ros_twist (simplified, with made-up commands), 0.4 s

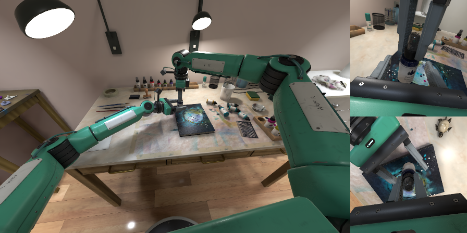R 697 -157 134, 0 0 -100, 97 -25 0, 22. L 697 -164 91, 27 -95 -17, -96 -27 0, 72. Base. Camera 139 -17 495, 74 -15 -66, -20 -98 0

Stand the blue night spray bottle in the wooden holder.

right_twist: {linear: {x: 0.015, y: -0.053, z: 0.000}, angular: {x: 0.00, y: 0.00, z: 0.00}}
right_gripper: {position: 0.000}
left_twist: {linear: {x: -0.001, y: 0.003, z: 0.002}, angular: {x: 0.00, y: 0.00, z: 0.00}}
left_gripper: {position: 0.072}
cmd_vel: {linear: {x: 0.000, y: 0.000}, angular: {z: 0.000}}
